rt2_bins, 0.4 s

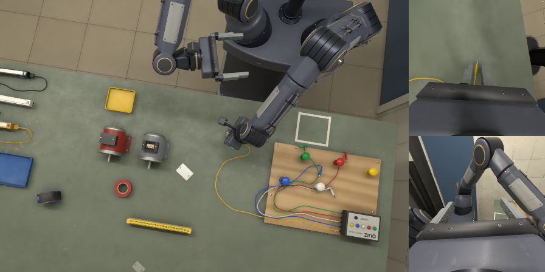R 290 -159 1151, -30 95 -7, 95 30 5, 110. L 471 -138 852, -11 -31 -95, -94 34 0, 18. Base. Camera 674 -182 2056, -14 -4 -99, -21 98 -1

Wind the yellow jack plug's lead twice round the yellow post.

0 128 128 128 128 128 128 0 128 128 117 128 128 128 213 128 128 128
